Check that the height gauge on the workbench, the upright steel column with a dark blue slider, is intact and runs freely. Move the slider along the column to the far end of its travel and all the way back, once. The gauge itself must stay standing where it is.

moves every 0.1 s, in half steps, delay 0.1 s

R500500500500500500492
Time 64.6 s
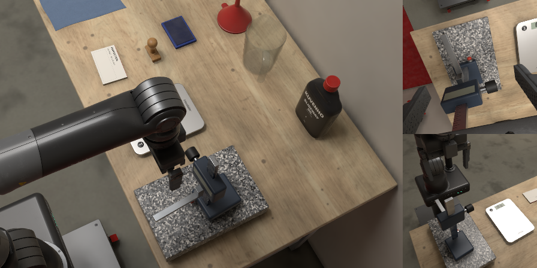C564 R490724343500600500455500589110e399681303

R503500503501504498500
R505500509499512497483
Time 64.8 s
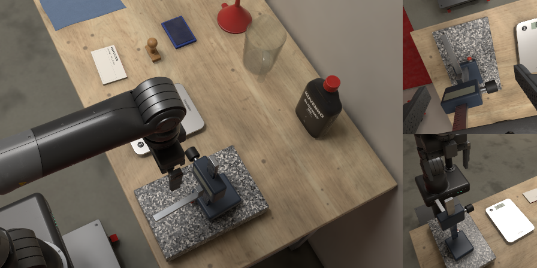C564 R490724343500600500455500590110e399681303

R511500518498526495500
R518504528496540489475
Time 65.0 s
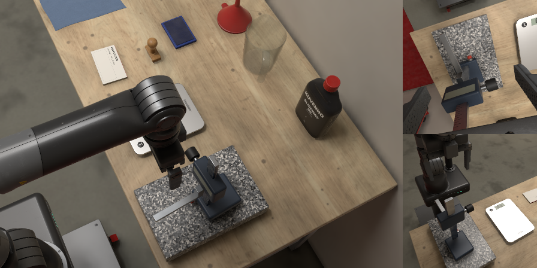C564 R491724344502600499463501593103e399681303

R523508537497552488500
R523510541496556485483
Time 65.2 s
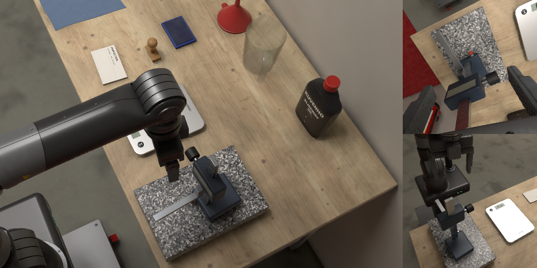C564 R493725348506600497479504598085e401681305

R524512539496558485500
R522514539496558485491
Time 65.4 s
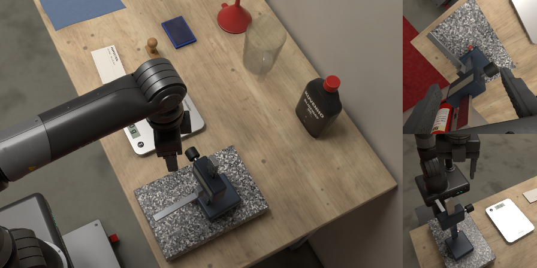C564 R495726352510599494500506600077e403681306

R522518539498560486500
R521520536497560483492
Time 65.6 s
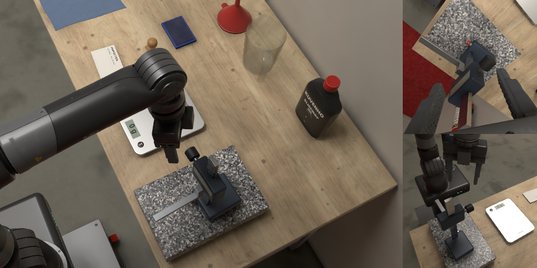C564 R498727356513599490521507598068e405681308

R520526533496558485500
R520528529496558485491
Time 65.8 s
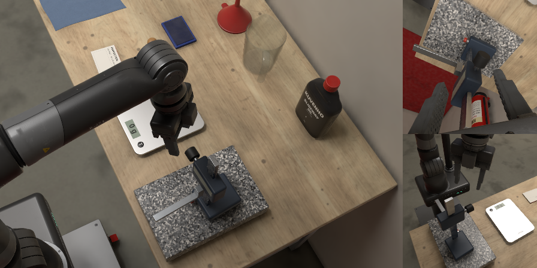C564 R499729358516598486536507593060e407681309

R520534524496558485500
R516536518497558483500
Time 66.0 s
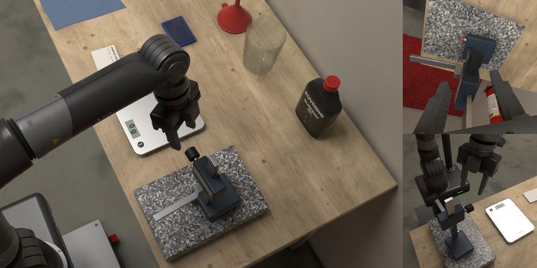C564 R502733362518596480559506581051e412682312

R514538508498554486500
R511534501497548488500
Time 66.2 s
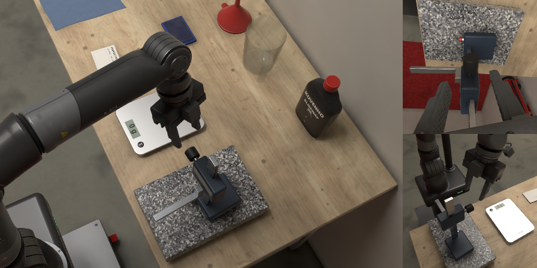C564 R503737363519595476573503568051e414682314

R508528497497536492500
R503518497498524495500
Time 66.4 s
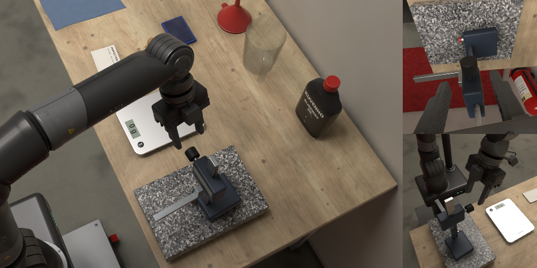C564 R504740363518594472582501557051e416682315

R502510496500512496500
R501502498501504498500
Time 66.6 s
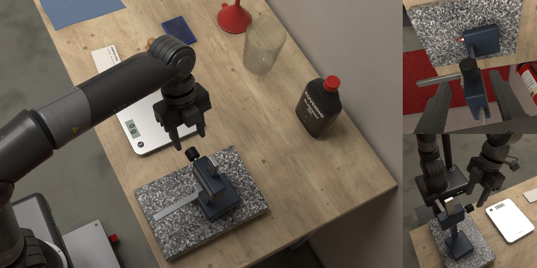C564 R504742362518594471585500553051e416682315

hold
hold
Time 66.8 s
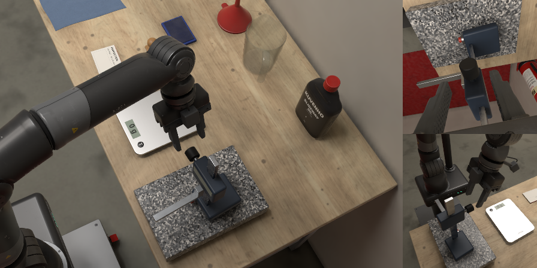C564 R504741362518594471585500552051e416682315

hold
R501508498
R502516495
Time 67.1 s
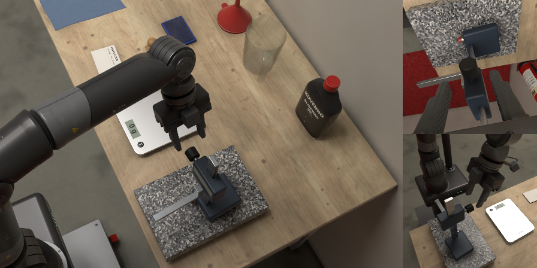C564 R504741362518594471585500553051e416682315

R505528489
R507536485
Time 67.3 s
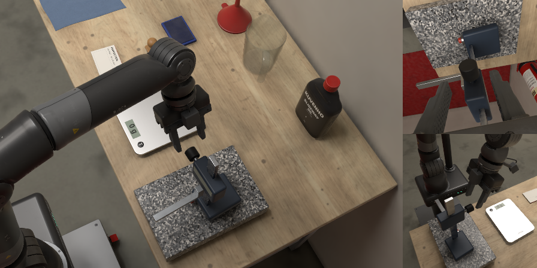C564 R505743362518594471585500553051e416682315

R507542485500502500500
R507542485
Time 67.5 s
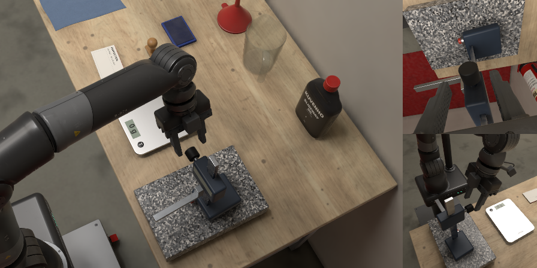C564 R505748360518594471585500553051e416682315

R508536488
R507528490500500500491
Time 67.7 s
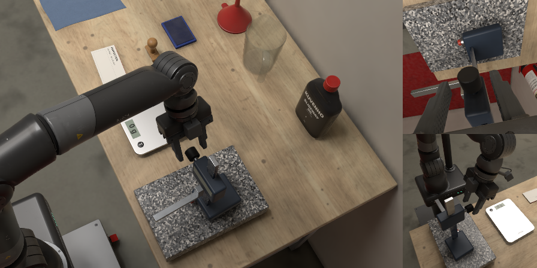C564 R506751359518594471586500552051e417682315

R503518493
R502512496
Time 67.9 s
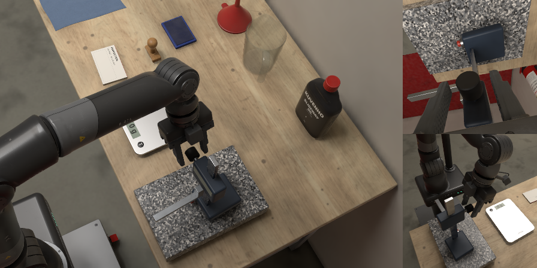C564 R507754358517594471586500552051e417683315

hold
hold
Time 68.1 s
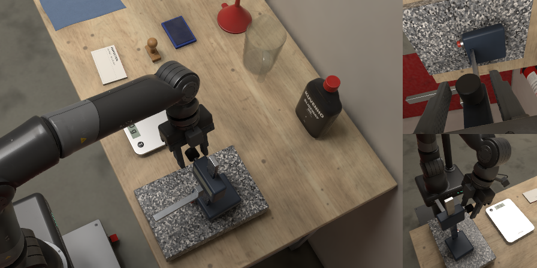C564 R507756358518594471586500552050e417683315

R500498500500500500460
R500498500500500500460
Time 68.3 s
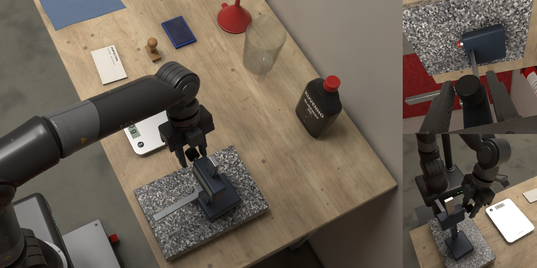C564 R507756358518594471586500552038e417683315

R500500500500500500466
hold
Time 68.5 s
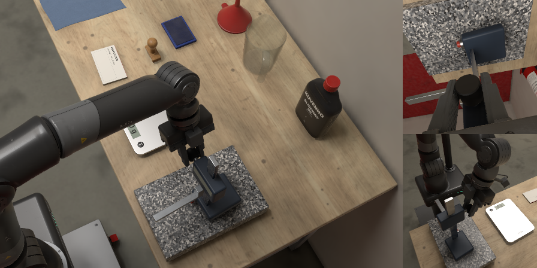C564 R507755358518594471586500552028e417683315

hold
hold
R500508500
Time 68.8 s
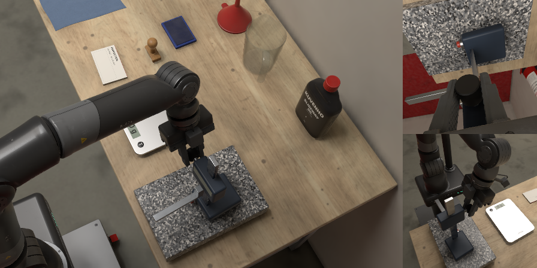C564 R507755358518594471586500552027e417683315

R500520500
R500538500
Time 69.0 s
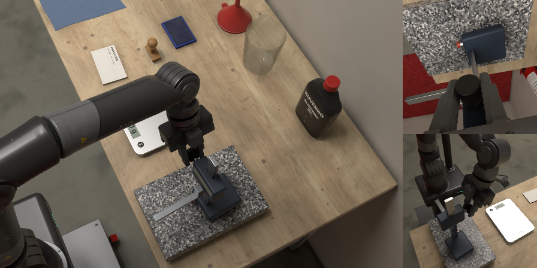C564 R507756358518594471586500552027e417683315

R500556500
R500568500
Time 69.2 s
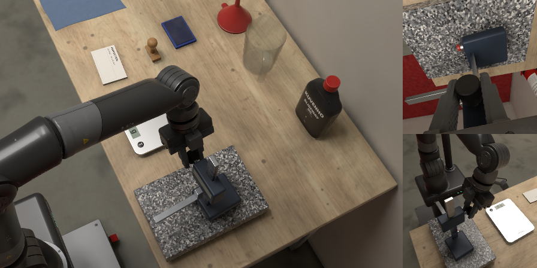C564 R507760358518594471586500552027e418683316

R500576500
R500578500
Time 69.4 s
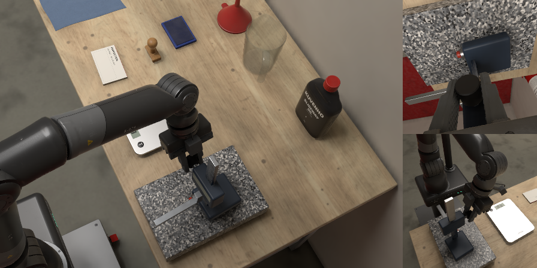C564 R507770358518594471586500552027e420683317

R500574500
R500562500
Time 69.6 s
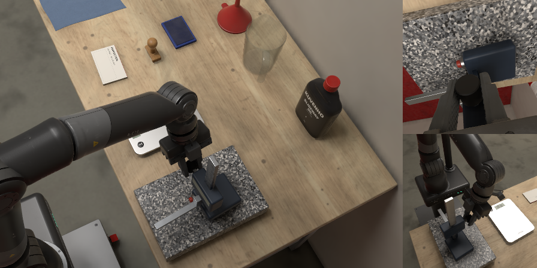C564 R507777358518594471585500552027e422684318

R500550500
R500536500
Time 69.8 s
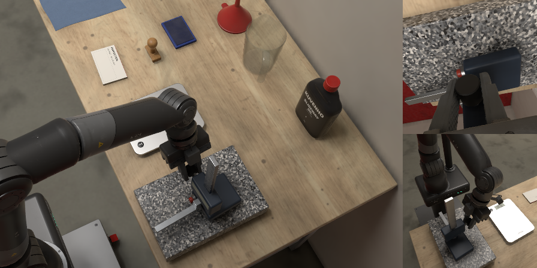C564 R507781358518594471585499552027e423684319

R500526500
R500518500
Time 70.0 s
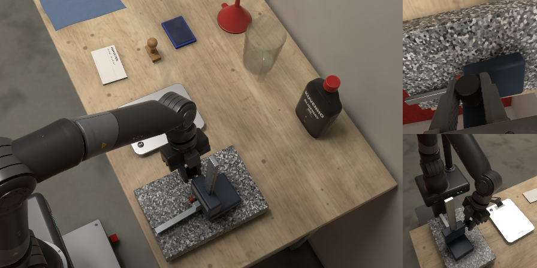C564 R507785358518594471585499552027e425684320

R500514500
R500510500
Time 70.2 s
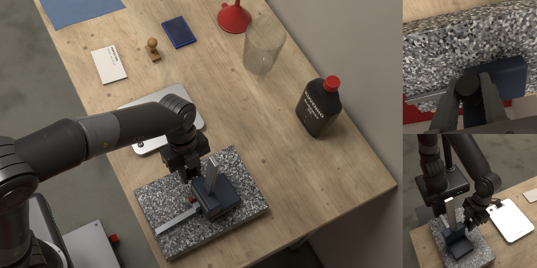C564 R507786358518594471585499552027e425684320

R500508500
hold
R500508500
hold
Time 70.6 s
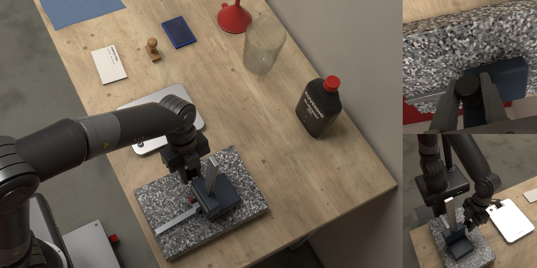C564 R507787358518594471585499552027e426685320

hold
R500498500
R500488500
R500464500
R497438501
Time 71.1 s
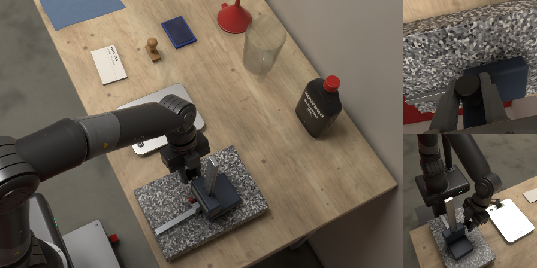C564 R507785358518594471585500552027e425684320

R497420501
R499416502
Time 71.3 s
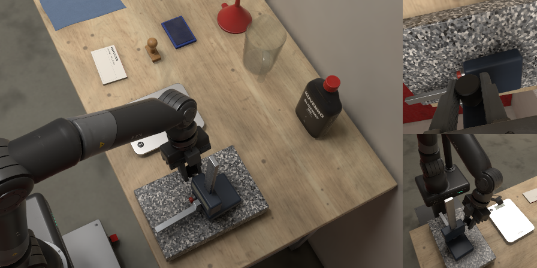C564 R507780358518594471585500552027e424684319

R499412502
R499414502
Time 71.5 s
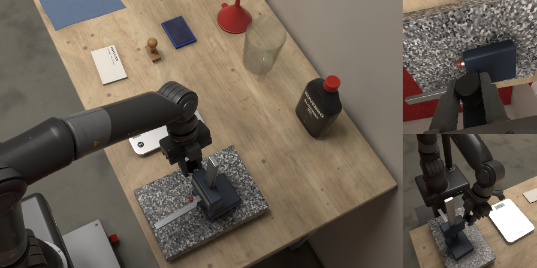C564 R507770358517594471585500552027e420683317

R499426502
R499442502
